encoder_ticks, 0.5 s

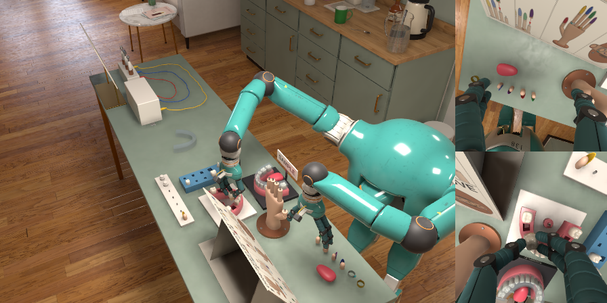R joints -12 122 31 102 114 -76 109, 440 -420 937, 0 -2 -100, 10 -100 2, 15, tips 0 -16 145, 12 15 147, -12 16 147. L joints 124 28 -68 88 -79 98 -1, 431 -86 989, 0 0 -100, 0 -100 0, 126, tips 0 75 145, 12 -74 147, -12 -74 147. Torso joints 401. Base. Camera 1205 396 2039, -53 -57 -63, -71 70 -4
1910,3438,2400,3212,3350,1182,3285,15,0,-16,145,12,15,147,-12,16,147,3461,2362,1273,3049,1150,3164,2036,126,0,75,145,12,-74,147,-12,-74,147,401,0,0,2048

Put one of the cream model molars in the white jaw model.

1894,3463,2400,3213,3368,1214,3332,0,0,-11,144,12,10,145,-12,13,146,3460,2362,1273,3049,1150,3164,2037,126,0,75,145,12,-74,147,-12,-74,147,401,0,0,2048
